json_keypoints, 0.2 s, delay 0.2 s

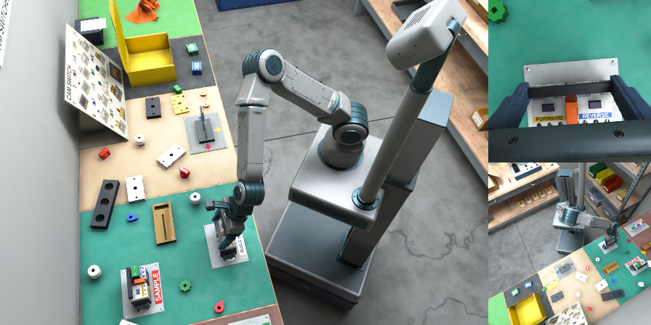R 302 479 91, 32 27 -91, 63 -77 0, 89. Base. Camera -7 943 1263, 25 -52 -82, -90 -44 0
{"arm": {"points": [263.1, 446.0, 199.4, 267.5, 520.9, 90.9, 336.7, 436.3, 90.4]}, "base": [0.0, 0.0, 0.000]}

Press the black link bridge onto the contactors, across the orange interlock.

{"arm": {"points": [262.3, 445.7, 200.2, 263.1, 524.8, 91.8, 339.4, 431.8, 91.2]}}
